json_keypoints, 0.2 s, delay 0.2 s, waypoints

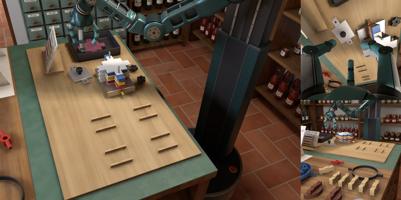R 479 -423 192, -1 1 -100, -31 95 1, 72, tips 0 -50 153, 35 20 153, -36 21 153. Base. Camera 1082 557 856, -55 -52 -65, -72 69 6
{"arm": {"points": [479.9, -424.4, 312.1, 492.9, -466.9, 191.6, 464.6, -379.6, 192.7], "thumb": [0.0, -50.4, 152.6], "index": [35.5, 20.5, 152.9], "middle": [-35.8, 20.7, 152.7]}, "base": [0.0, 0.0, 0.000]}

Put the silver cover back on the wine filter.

{"arm": {"points": [500.7, -453.6, 272.7, 509.4, -485.1, 152.6, 491.0, -421.5, 152.9], "thumb": [0.0, -31.4, 152.6], "index": [25.8, 15.2, 152.8], "middle": [-25.8, 14.7, 152.7]}, "base": [0.2, 0.0, 0.000]}
